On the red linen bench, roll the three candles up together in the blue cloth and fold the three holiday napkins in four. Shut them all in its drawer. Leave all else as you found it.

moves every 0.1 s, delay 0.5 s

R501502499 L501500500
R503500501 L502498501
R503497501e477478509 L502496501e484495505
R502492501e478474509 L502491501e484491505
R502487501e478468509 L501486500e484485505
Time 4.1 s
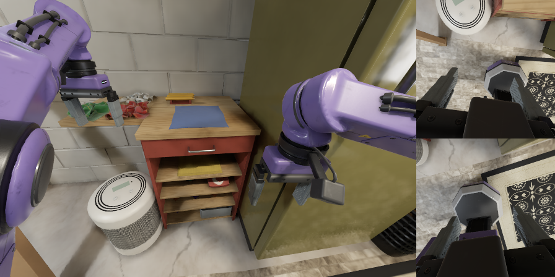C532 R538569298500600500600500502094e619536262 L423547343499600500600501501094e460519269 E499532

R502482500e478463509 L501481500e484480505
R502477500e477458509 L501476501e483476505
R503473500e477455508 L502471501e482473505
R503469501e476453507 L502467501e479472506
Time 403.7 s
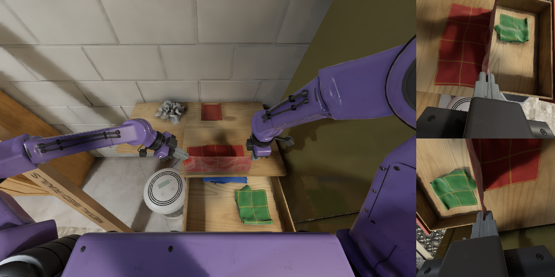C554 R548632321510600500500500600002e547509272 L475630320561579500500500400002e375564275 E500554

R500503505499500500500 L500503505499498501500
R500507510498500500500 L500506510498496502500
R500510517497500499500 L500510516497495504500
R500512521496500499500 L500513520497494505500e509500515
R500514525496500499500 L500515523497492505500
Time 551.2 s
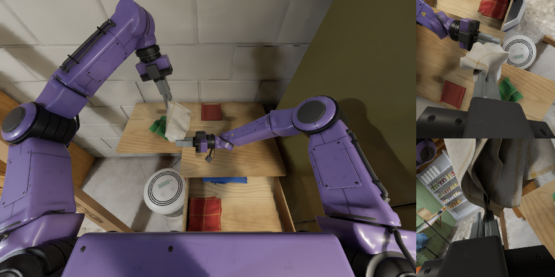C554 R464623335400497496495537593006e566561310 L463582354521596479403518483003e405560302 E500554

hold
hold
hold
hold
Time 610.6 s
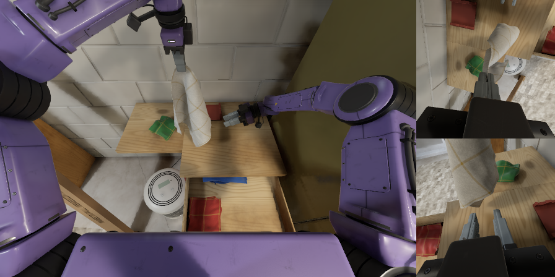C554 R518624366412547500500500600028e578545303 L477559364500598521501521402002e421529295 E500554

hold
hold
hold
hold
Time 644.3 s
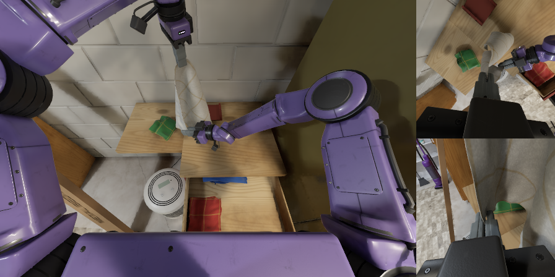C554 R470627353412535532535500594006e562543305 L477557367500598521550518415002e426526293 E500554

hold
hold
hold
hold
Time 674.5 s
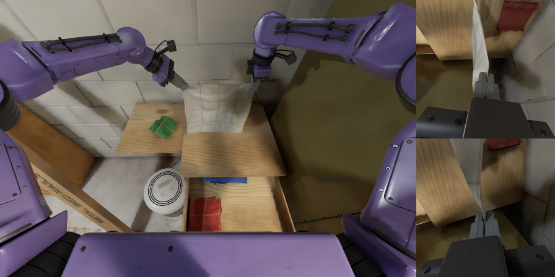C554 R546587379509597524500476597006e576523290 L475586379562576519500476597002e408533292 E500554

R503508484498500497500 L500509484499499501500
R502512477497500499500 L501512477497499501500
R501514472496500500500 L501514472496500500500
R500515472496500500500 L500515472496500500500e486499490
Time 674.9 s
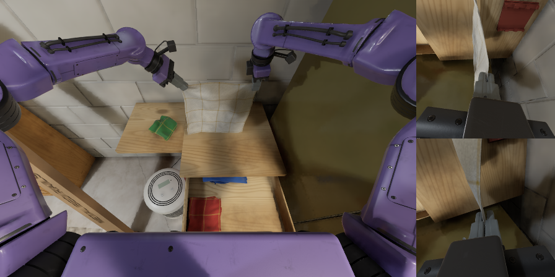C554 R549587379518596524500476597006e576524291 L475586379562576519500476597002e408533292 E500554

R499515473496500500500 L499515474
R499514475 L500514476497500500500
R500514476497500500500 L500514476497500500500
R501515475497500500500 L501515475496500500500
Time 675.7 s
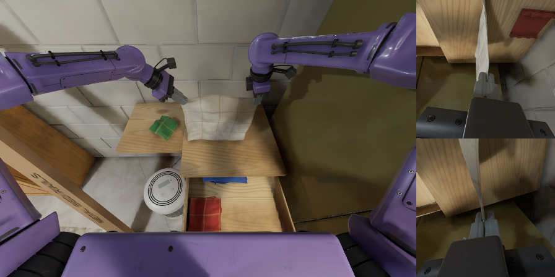C554 R549595365521596518500481598006e579520286 L475594365561577516499481598002e401531286 E500554

R500522469496500500500 L500523469496501501500
R500523468496500500500 L500523467496500500500
R500524467496500500500 L500524467496500500500e490504493
R500524466496500500500 L500524467496500500500
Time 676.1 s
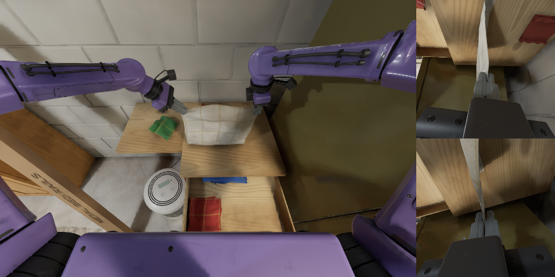C554 R549600356521597515500485599006e582519283 L475600356561578513499485599002e398530283 E500554

R500524466496500500500 L500524467496500500500
R500523467496500500500e507501497 L500524466496500500500
R501523466496500500500 L500523466496500500500
R501523464496500500500 L500524465
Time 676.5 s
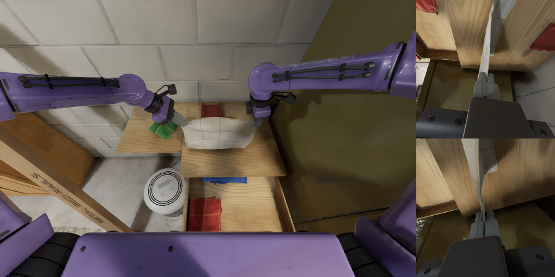C554 R549608346521597510500489599006e584518281 L475608346561578509499489599002e395530280 E500554

R501524462497500500500 L501524462497501500500
R500524460497500500500 L501525459497501500500
R500525458497500500500 L500524458497500500500
R500523459497500500500e501500499 L500524460497500501500e495502497
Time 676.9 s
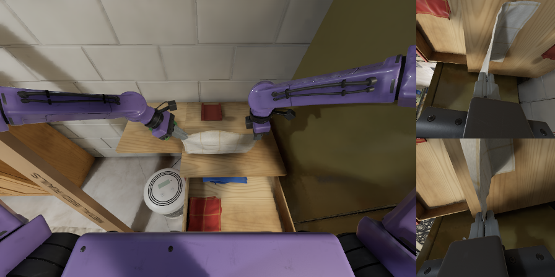C554 R549616334521598507500493600006e586517279 L475616334562579506499493600002e392531278 E500554

R500521463497500500500 L500521464497500501500e496502498
R500516472 L500517472e498502500
R500512482 L500512482498500500500e500501501
R500507495 L500507494
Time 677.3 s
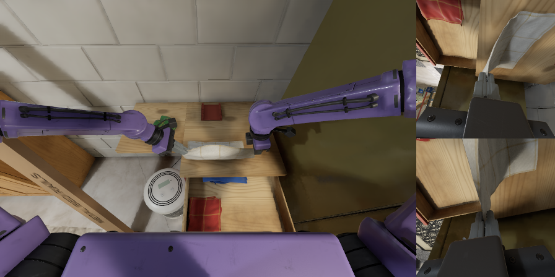C554 R549624322521598503500497600006e587517278 L475624321562579503500497600002e390531276 E500554

R500504506 L500504505
R500502517 L500502517
R500501524 L500501525
R500501528 L500501529
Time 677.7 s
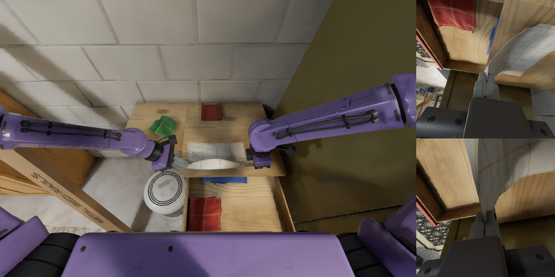C554 R549631309521598500500500600006e586517278 L475631310561579501499500600002e389532275 E500554

R500501528e494506511 L500500529
R500500525e494505509 L500500525
R500500519e495503507 L500500519
R500500511e498502504
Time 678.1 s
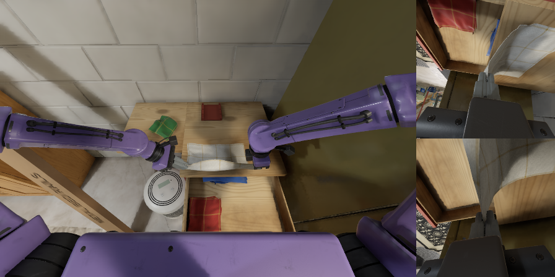C554 R549632312521598500500500600006e586518279 L475632312561579500500500600002e390533277 E500554

Re499501502
L500499501
hold
hold
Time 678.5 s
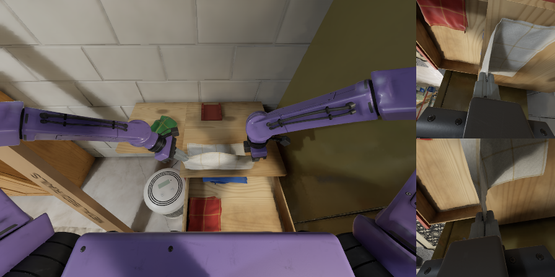C554 R549633321521598500500500600006e584520283 L475633321561579500500500600002e391535281 E500554

hold
hold
hold
hold
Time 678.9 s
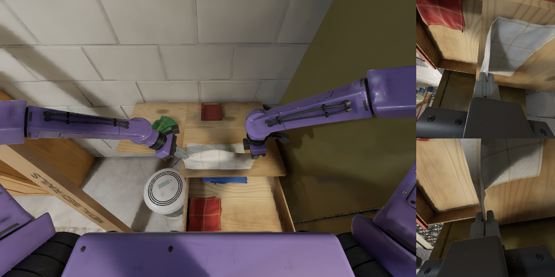C554 R549633323521598500500500600006e584521284 L475633323561579500500500600002e391536282 E500554

hold
hold
hold
hold
hold
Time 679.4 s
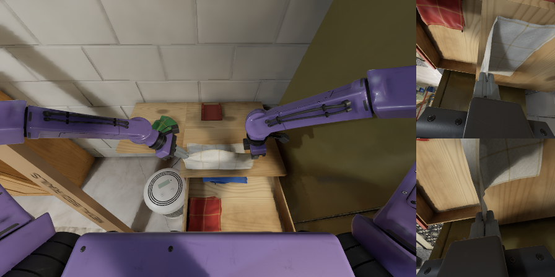C554 R549633323521598500500500600006e584521284 L475633323561579500500500600002e391536282 E500554

hold
hold
hold
hold
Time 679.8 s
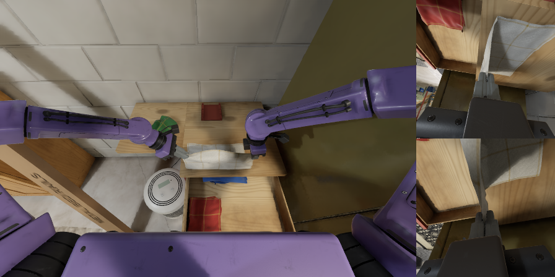C554 R549633323521598500500500600006e584521284 L475633323561579500500500600002e391536282 E500554

hold
hold
hold
hold
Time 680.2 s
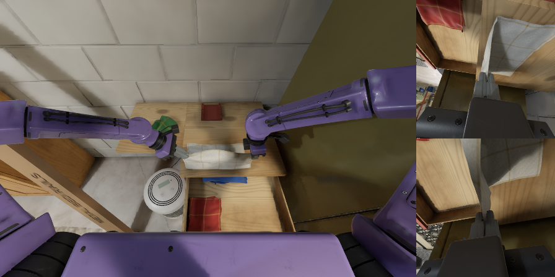C554 R549633323521598500500500600006e584521284 L475633323561579500500500600002e391536282 E500554

hold
hold
hold
hold
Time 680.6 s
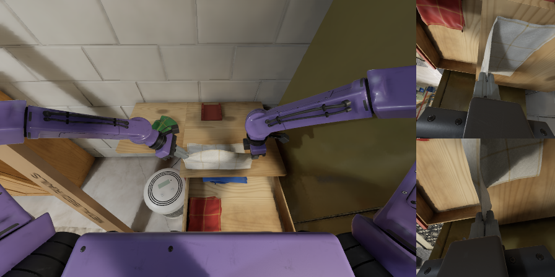C554 R549633323521598500500500600006e584521284 L475633323561579500500500600002e391536282 E500554

hold
hold
hold
R500504506498500501500 L500504505499498501500
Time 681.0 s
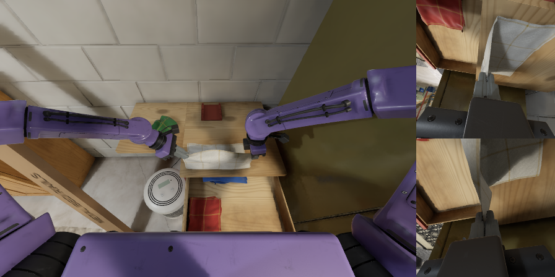C554 R549633323521598500500500600006e584521284 L475633323561579500500500600002e391536282 E500554

R500508512497500501500 L500508512498495503500
R500513519495499501500 L499513519497493505500
R500517524494499501500 L499516524496491506500
R500519527494499502500 L499518527495490507500
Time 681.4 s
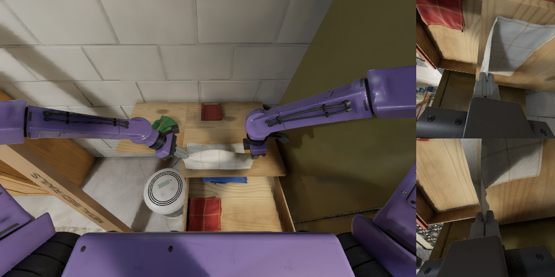C554 R549633323521598500500500600006e584521284 L475633323561579500500500600002e391536282 E500554

R500520528494499502500 L498519528494489507500
R500520526494499502500 L498519527494488508500e527503520
R500520524494498502500 L498519526494488508500e527504519
R499520522494498502500 L499518523494489508500
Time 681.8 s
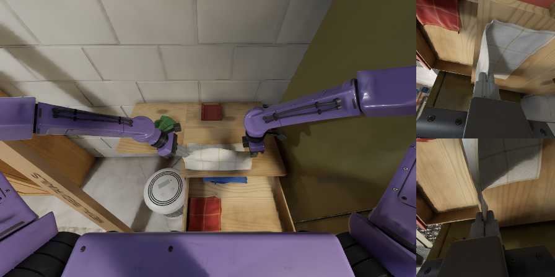C554 R549635327520598496499504600006e583523287 L475635327558581501494503600002e394536285 E500554

R499519520495498503500 L499518521493489508500
R500518518495498503500 L499517518493489508500
R500517517496499503500 L499517518492489508500
R500517516496499503500 L498517517491489508500
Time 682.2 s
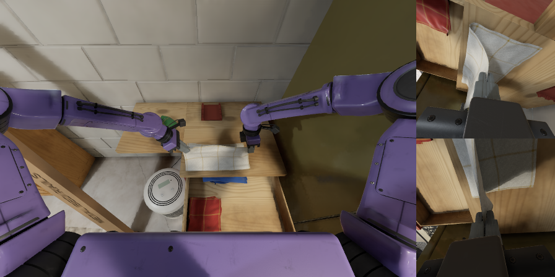C554 R549643337518598488497513599006e581534297 L474643337550587502479509597002e405536293 E500554

R500517515495498503500 L498517516491489508500
R500517515495498503500 L499517515491489508500
R499517514495498504500 L499517514491489508500
R499517512496499504500 L499517513491489507500
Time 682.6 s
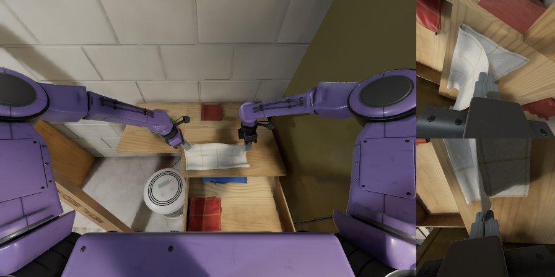C554 R548648343516597482495519598006e580541301 L474648343543590501468514594002e413537297 E500554

R500517511496499504500 L499516512490490506500
R500517510496499504500 L500517511490491506500
R500517509496499503500 L499517510489492506500
R500517509495499503500 L499518509489492505500
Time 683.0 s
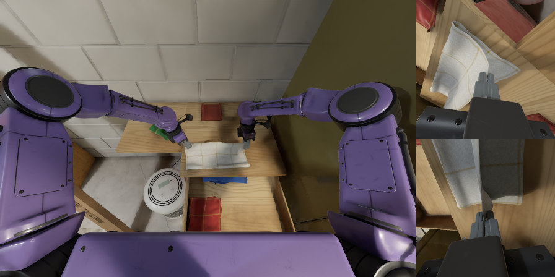C554 R548655349512596476492525597006e578552305 L474654350534594495453521586002e425542303 E500554

R500517508495499503500 L499518508489492505500
R500515506496499503500 L499516507491493504500
R500512505497499503500 L499513506492494504500
R500507503
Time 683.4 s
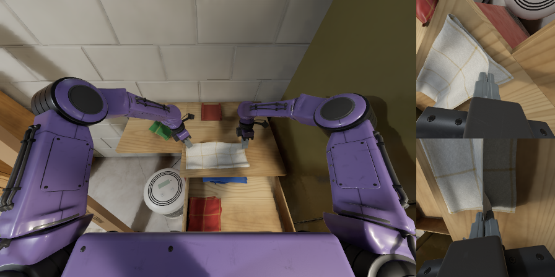C554 R548660352508596472490529595006e577558307 L474659353529595488443527578002e430547306 E500554

L499504501
hold
hold
hold
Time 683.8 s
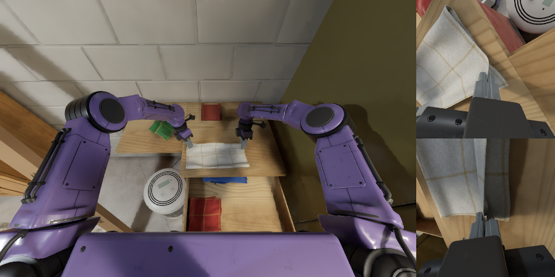C554 R548666354505594467488534593006e574566309 L474665356525594479435533569002e436557309 E500554

hold
hold
hold
hold
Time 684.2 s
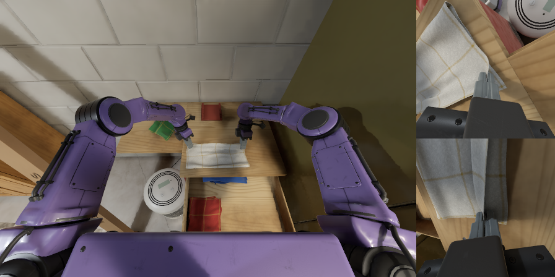C554 R548667355504594466487534593006e573569310 L474667357524594476433534566002e437561310 E500554

hold
hold
hold
L499499500
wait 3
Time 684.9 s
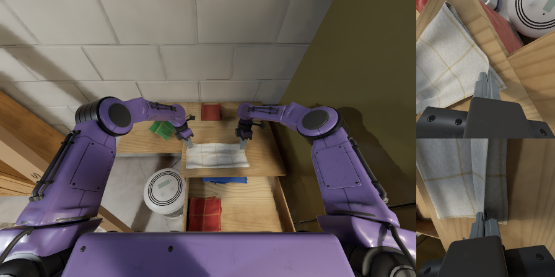C554 R548667355504594466487534593006e573569310 L474667357524594476433534566002e437561310 E500554

hold
hold
hold
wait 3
R501499500500500500510 L499500500500500500510
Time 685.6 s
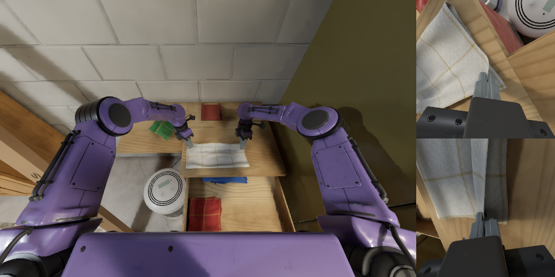C554 R548667355504594466487534593006e573569309 L474667357524594476433534566002e437561310 E500554

R501499501 L498500500500500500507
R501499502500500500508 L497499501500500500510
R500499503 L497499501
R500499504500500499503 L496499503500500500505
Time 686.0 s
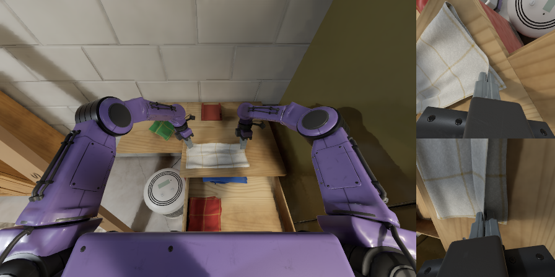C554 R548667355504594466487534593006e573569310 L474667357524594476433534566002e437561310 E500554

R499499507 L494499506
R499498511500500500505 L491499509500500500508
R498498514 L489498512
R498497515501499500503 L488497512500501500503
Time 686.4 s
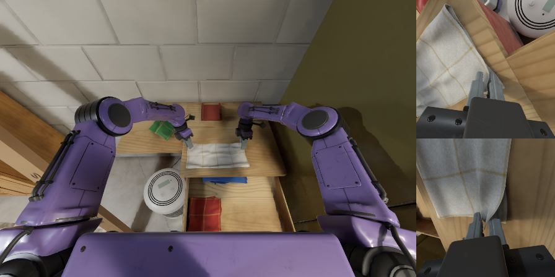C554 R548667356504594466487535593014e573569310 L473667357524594476433534566012e437561310 E500554

R498491513502498500500 L490491511501503501500
R497485509504496500503 L492485508503506503503
R497480506505495501500 L495480506504509504500
R498480504506494501500 L497480504505510504500
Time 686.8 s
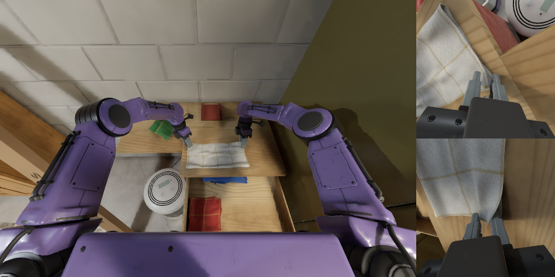C554 R548666359505594466487535593020e570572310 L470666359524594476433534566020e436562310 E500554

R499485502 L499485502503508503500
hold
hold
L500500500500500500500
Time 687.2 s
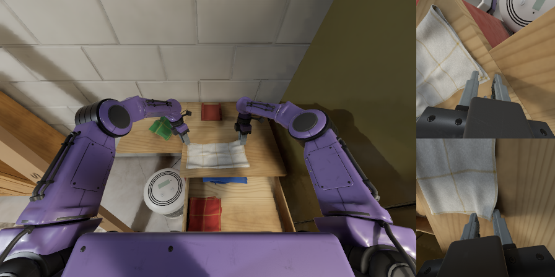C554 R547662362506595469484531593026e569570310 L467662363521595477437531571026e436561310 E500554

hold
hold
hold
R499499500501499501500e505500499 L501499499501503500503
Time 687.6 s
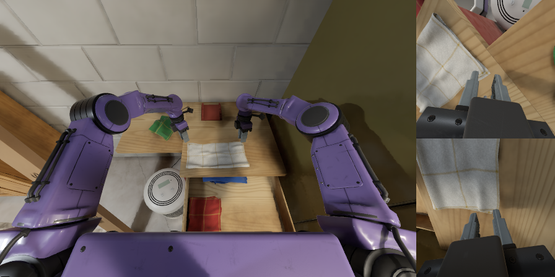C554 R546659363506596473480528594026e571566310 L467659363517596478441527576026e437558310 E500554

R498498500501498501503 L502497498501507500504
R497496500502497502500 L503495496502511500500
R496495500502496502505 L504494495502513500500e497495499
R495494500502495503500 L504493495503515500500e499493499
